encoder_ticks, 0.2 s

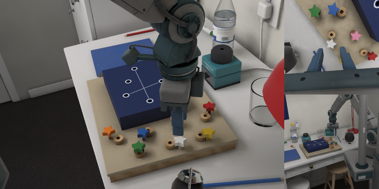R joints -28 37 -2 97 2 46 40, 537 242 109, 0 0 -100, 25 97 0, 36. Torso joints 477. Camera 499 -233 554, -5 79 -61, 100 -1 -10
1725,2465,2023,3157,2068,2570,2501,36,477

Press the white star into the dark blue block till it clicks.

1725,2468,2023,3159,2069,2564,2502,36,477
